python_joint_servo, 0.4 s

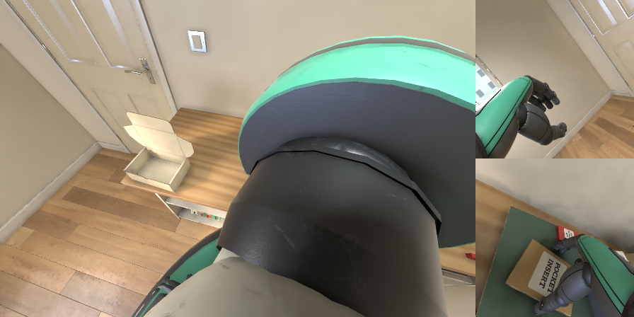R joints 24 85 -79 78 41 -46 127, 227 -693 830, -1 -3 -100, -7 -100 3, 96, tips 15 -11 123, 24 105 125, 6 105 125, -10 40 66, -22 39 60. L joints 1 59 -28 113 -28 -25 84, 518 256 1017, 63 -10 -77, -76 12 -64, 34, tips 15 -22 124, 21 -71 125, 4 -72 125, -12 -72 122, -27 -74 109. Torso joints 407. Base. Head -58 52. Camera 44 -64 1459, 32 -52 -79, -85 -53 1
right.servo_j([0.423, 1.490, -1.377, 1.359, 0.722, -0.807, 2.215])
right.gripper.move(0.096)
right.move_thumb(0.015, -0.011, 0.123)
right.move_index(0.024, 0.105, 0.125)
right.move_middle(0.006, 0.105, 0.125)
right.move_ring(-0.010, 0.040, 0.066)
right.move_little(-0.022, 0.039, 0.060)
left.servo_j([0.013, 1.029, -0.481, 1.973, -0.497, -0.437, 1.464])
left.gripper.move(0.034)
left.move_thumb(0.015, -0.022, 0.124)
left.move_index(0.021, -0.071, 0.125)
left.move_middle(0.004, -0.072, 0.125)
left.move_ring(-0.012, -0.072, 0.122)
left.move_little(-0.027, -0.074, 0.109)
torso.move(0.407)
base.move(0.000, 0.000, 0.000)
head.move(-1.012, 0.907)

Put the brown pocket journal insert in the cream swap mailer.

right.servo_j([0.423, 1.485, -1.377, 1.353, 0.722, -0.805, 2.215])
right.gripper.move(0.070)
right.move_thumb(0.015, 0.002, 0.125)
right.move_index(0.024, 0.095, 0.126)
right.move_middle(0.006, 0.097, 0.125)
right.move_little(-0.021, 0.039, 0.060)
left.servo_j([0.014, 1.029, -0.482, 1.974, -0.496, -0.438, 1.463])
left.move_thumb(0.014, -0.022, 0.124)
left.move_little(-0.028, -0.074, 0.109)
